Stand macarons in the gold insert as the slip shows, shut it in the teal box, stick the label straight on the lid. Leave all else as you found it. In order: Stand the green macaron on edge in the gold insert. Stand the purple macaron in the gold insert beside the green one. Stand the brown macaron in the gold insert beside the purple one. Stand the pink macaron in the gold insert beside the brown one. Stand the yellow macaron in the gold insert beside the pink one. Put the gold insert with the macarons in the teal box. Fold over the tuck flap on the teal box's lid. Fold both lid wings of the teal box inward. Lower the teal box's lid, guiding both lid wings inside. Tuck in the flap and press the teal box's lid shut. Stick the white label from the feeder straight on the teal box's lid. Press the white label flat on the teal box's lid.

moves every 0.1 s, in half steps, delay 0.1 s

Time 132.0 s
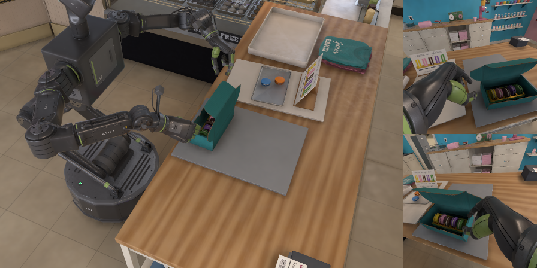C548 R494746477530572562590500456013t515527625i515566625m506543574r490540566l479539559e385717435 L525736540491582443406512532013t515473624i515434625m506456574r490460566l479461559e487740639

R510448441496508502500 L563506482489502519500
R531468454498506502500 L551504478493500513500
R546486469 L537502483495500508500
R543498481 L522500492496500504500
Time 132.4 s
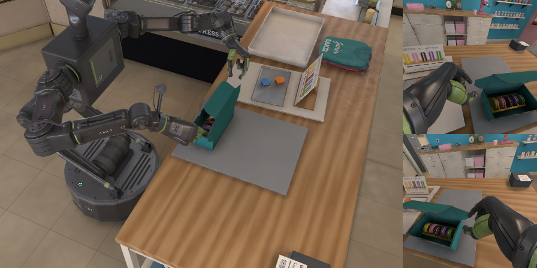C548 R498737466532574559587500451013t515527625i515566625m506543574r490540566l479539559e385714436 L536738537480576438405502533013t515473624i515434625m506456574r490460566l479461559e489741632

R531498490 L508498499498500502500
R516498495e521492507 L500496500
R506498500
R502498500
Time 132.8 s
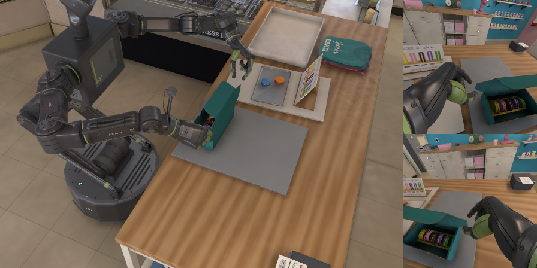C548 R505738462532574558587500451013t515527625i515566625m506543574r490540566l479539559e392714437 L539738536478574437406500533013t515473624i515434625m506456574r490460566l479461559e490741630

hold
hold
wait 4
R496498500 L498500500
hold
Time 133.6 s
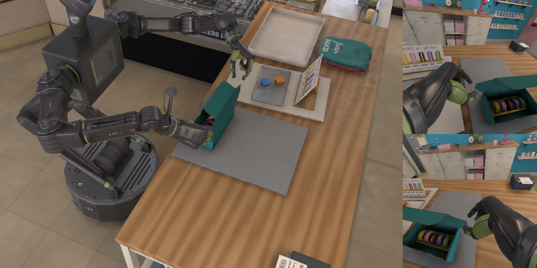C548 R505738462533574558587500451013t515527625i515566625m506543574r490540566l479539559e392714437 L539738536478574437406500533013t515473624i515434625m506456574r490460566l479461559e490741630

hold
hold
R504508506500504500500 L505504486500504500500
R511518509500508500500 L510510471500506500500
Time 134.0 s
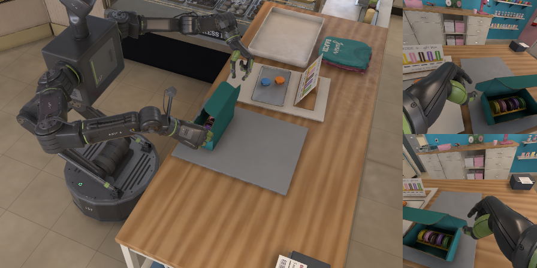C548 R505738462533574558587500451013t515527625i515566625m506543574r490540566l479539559e392714437 L539738535478574437406500533013t515473624i515434625m506456574r490460566l479461559e490741630

R513524515500506500500 L506520466500506500500
R513524517 L500526468500504500500
R509520519 L494526472
R507516518 L490522479
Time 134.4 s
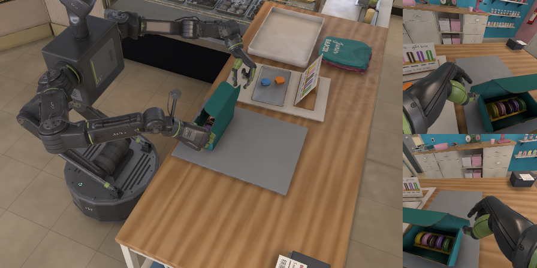C548 R508743465535574557585500448013t515527625i515566625m506543574r490540566l479539559e394714438 L540743528475574438407500537013t515473624i515434625m506456574r490460566l479461559e491742624

R503508510 L493512488
hold
L498498502
Rt500505500i500495500 Lt500495500i500504500
hold
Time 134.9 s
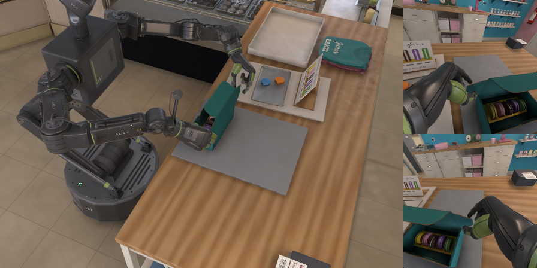C548 R509745467535574557585500448013t515527625i515566625m506543574r490540566l479539559e395715438 L539746525475574438407500537013t515473624i515434625m506456574r490460566l479461559e490744622

Rt500505500i500495500 Lt500495500i500505500
Rt500505500i500494500 Lt500496500i501505500
Rt500505500 Lt500496500i501505500
Rt500505500i501494500 Lt500496500i501505500
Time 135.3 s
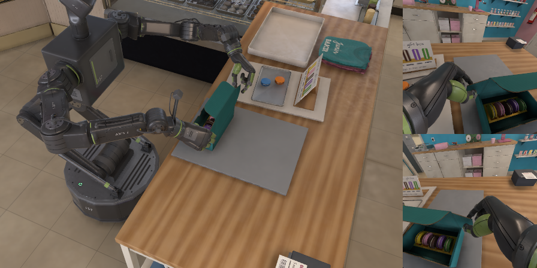C548 R509745467535574557585500448004t515533625i515560626m506543574r490540566l479539559e395715438 L539746526475574438407500537004t515467624i516440625m506456574r490460566l479461559e490744622

Rt500505500i501494500 Lt499496500i500505500
Rt500505500i501494500 Lt499496500i500505500
Rt500505500 Lt499495500i500505500
Rt500503499i500495499 Lt500495500
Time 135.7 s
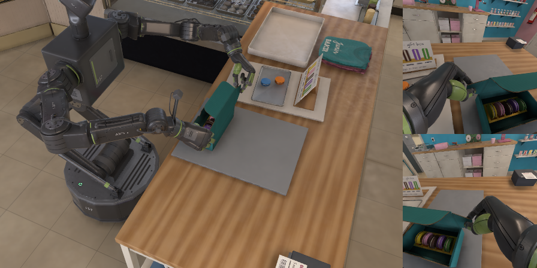C548 R509745467535574557585500448000t515539625i516554626m506543574r490540566l479539559e395715438 L539746526475574438407500537000t515462625i516446626m506456574r490460566l479461559e490744622

Rt501507497i501492497m500500498r500500499l500500499 Lt501497499i501503499
Rt501511495i502488495m500500497r500500497l501500497 Lt501493497i501508497m500500498r500500498l500499499
Rt501512495m500500497 Lt501489495i502512495m500500497r500500497l501500497
Rt501512496m500500497r500500497l501501497 Lm500500497r500500497l501500497
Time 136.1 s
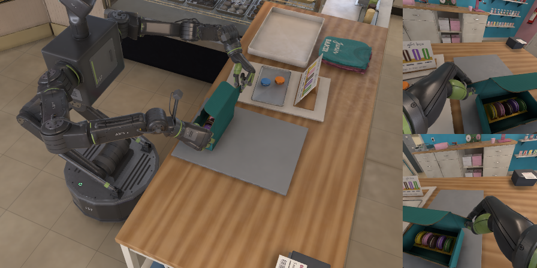C548 R509745467535574557585500448000t515540624i517552626m506543572r490540564l479539558e395715438 L539746526475574438407500537000t515461625i517448626m506456574r490460566l479461559e490744622

Rm500500497r500500497l501500498 Lt501488496m500500497r500500497l501500497
Rm500500497l500500498 Lm500500497r500500497
Ri502488496m500500497r500500497l500500498 Lm500500497r500500497l500500498
Li502511496m500500497r500500497l500500498
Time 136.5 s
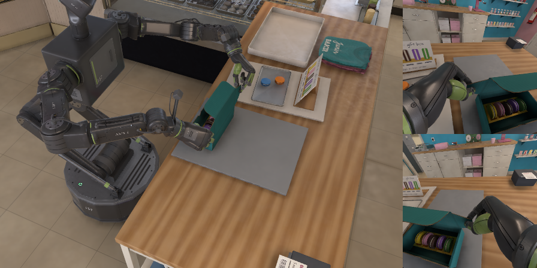C548 R509745467535574557585500448000t515540624i517552625m506543569r490540561l479539555e395715438 L539746525475574438407500537000t515460624i517448625m506456570r490460562l479461556e490744622

Rm500500497r500501497l500501498
R498498502500504500500 L498496502500498500500m500500497r500499497l500499498
R492498505500516500500 L492496505500486500500
R487498509500528500500m500501498r499501499l500501499 L486496507498472500500m500500497l500499498
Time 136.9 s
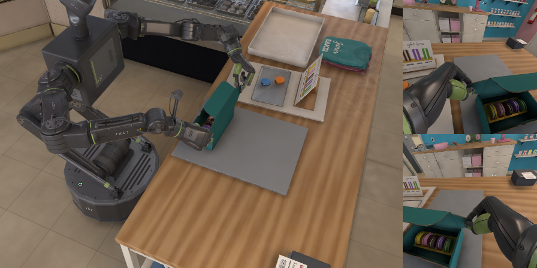C548 R509745467535574557585500447000t515540624i517552626m506543565r491541558l479540553e395714438 L539746525476574438407500536000t515460624i517448625m506456566r490460558l479460553e490744622

R485496511500536498500 L482498507498464500500
R485498513502538498500 L482496507498462500500m500499498r499499499l500499499e499498512
R485498515502538498500t502512496m500501499r500501499l500501499e502480506 L478496506498462500500e500496506
R485498519502538498500 L476498502498462500500
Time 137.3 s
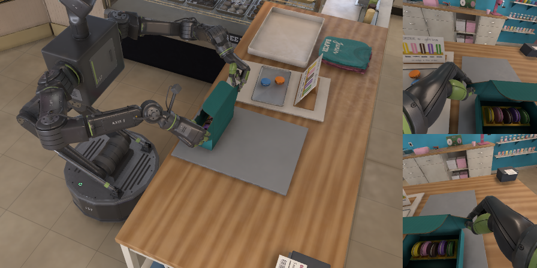C548 R507745468549574547570500428000t514540624i517552626m506544563r490542557l478541552e393711438 L537746527491574433401500512000t514460624i517448626m506456563r490459557l478459551e490745626

R486496523502538498500 L474498500498462500500r500498499l500499500
R486498527502536498500 L472498496496464500500
R490498529502532498500 L469498490496468500500
R492498531502528498500 L471500488498472500500t503491497
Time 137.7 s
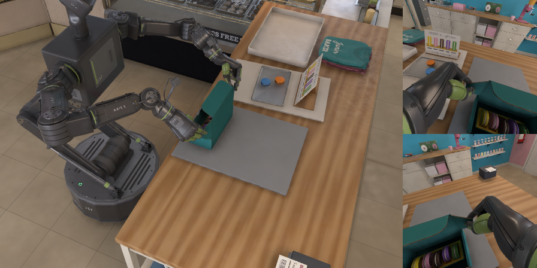C548 R504745470560573534549500413000t514541624i516553626m506545563r490542556l478542551e396707440 L534745527509573432401500487000t514459624i517447626m506455562r490457556l478458551e490745624

R494498530502526498500 L473498486498476500500
R496498530502524498500e540484523 L473498484498478500500
R500500532502522498500e542482527 L475498482498478500500
R504500532502518500500 L478498479498480500500
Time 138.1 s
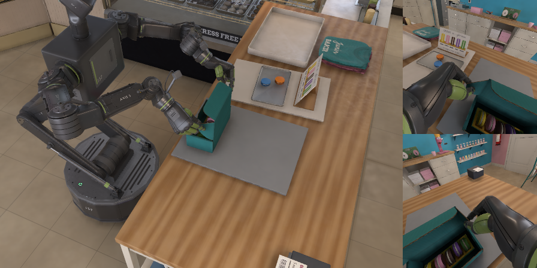C548 R503745475568571519528500404000t517540625i516553626m506545562r490542556l478542551e403705444 L529745525525571434406500465000t514459624i517447626m506455562r490457556l478458551e491745617

R506500530500514500500 L480500479500484500500
R508498528500512500500 L484500479502488500500
R505498520t499511496 L489498483
R503498512502500502500
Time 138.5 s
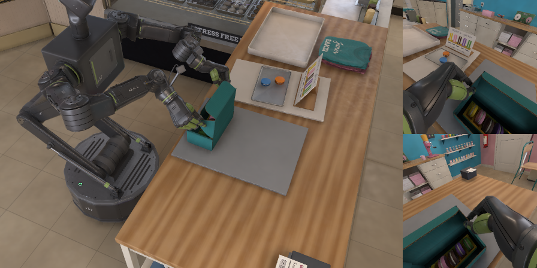C548 R504745480570570511516499401000t517540625i516554626m506545562r490542556l478542551e411702450 L526746522533570437412500453000t517460624i516446626m506455562r490457556l478458551e491745608

hold
R500500506502494500500 L496500498498506502500t498490496
R498500494502484500500t497510496i503485494 L503500508498516502500
R493500482500472502500t498508497i502488496 L511500517500528502500t498492497i502511496e502502554
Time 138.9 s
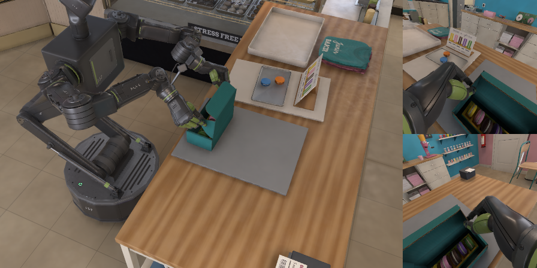C548 R504745480570570510514499401000t517540624i516555626m506545562r490542556l478542551e412702450 L526745521534571438412500452000t517460624i516446626m506455562r490457556l478458551e491744608

R494500474500464502500t500502499i501496499 L518498521500536500500t500497499i501503499
R496500472500460500500t500499500i499502500e437520462 L521498519500540500500t501501500i500498500
R498498474502460498500t500497500i499504500 L521498517498540500500t501503500i499496500
R499498480502464496500t500495500i499506500 L517498515496536500500t500505500i499494500
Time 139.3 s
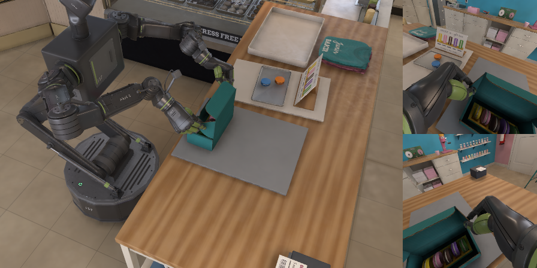C548 R503745477566571523533500406000t517540624i516554626m506545562r490542556l478542551e400706443 L528746524521571433405500470000t517461624i516446626m506455562r490457556l478458551e491745620

R493498482504468496500t499485500i498517499m500499505r500500503l501498502 L509498519494532500500t499514500i499485499m500501505r500502504l501502503
R483500483504472496500t499488500i499512499m500499504r500499504l500499503 L504500526494528500500t498511500i499488500m500501504r500501504l500501503
R475500480506472496500t499492500i500507499m500499507r500500505l501498506 L502500534492528501500m500501508r500502507l500501504
R470502478506468494500t499498500m500500504r500499504l500499503 L501500536490532501500m500500505r500501504l500501502
